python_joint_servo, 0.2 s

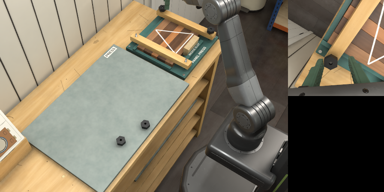R joints 18 45 42 0 93 124, 638 -260 122, 0 0 -100, -61 79 0, 48. Torso joints 306. Base. Camera -26 854 1175, 34 -48 -81, -82 -58 0
arm.servo_j([0.319, 0.778, 0.740, -0.001, 1.621, 2.171])
arm.gripper.move(0.048)
torso.move(0.306)
base.move(0.000, 0.000, 0.000)

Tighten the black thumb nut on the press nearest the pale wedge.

arm.servo_j([0.331, 0.719, 0.836, 0.000, 1.584, 1.694])
